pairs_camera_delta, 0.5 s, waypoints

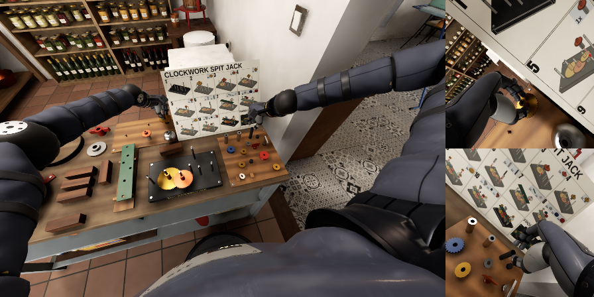R 133 -104 670, -1 55 83, -41 -77 50, 18, tips 15 30 124, 24 64 125, 6 64 125, -10 40 66, -22 39 59. L -289 -167 756, 1 54 84, -11 84 -54, 18, tips 15 -30 124, 24 -64 126, 6 -63 126, -10 -41 66, -22 -39 59. Base. Camera 1409, 0 -58 -82

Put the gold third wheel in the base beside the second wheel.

R: position x=+0 y=+0 z=+0 grip=-1 thumb thumb_x=+0 thumb_y=+0 thumb_z=+0 index index_x=-1 index_y=+0 index_z=+0 middle middle_x=+0 middle_y=+0 middle_z=+0 ring ring_x=+0 ring_y=+0 ring_z=+0 little little_x=+0 little_y=+0 little_z=+0 | L: position x=+1 y=+4 z=+5 rotation rx=+0.0 ry=-0.1 rz=+0.0 grip=-18 thumb thumb_x=+0 thumb_y=-5 thumb_z=-1 index index_x=+0 index_y=+8 index_z=-1 middle middle_x=+0 middle_y=+7 middle_z=-1 ring ring_x=+0 ring_y=+0 ring_z=+0 little little_x=+0 little_y=+0 little_z=-1 | base forward=+0 left=+0 turn_left=+0.0
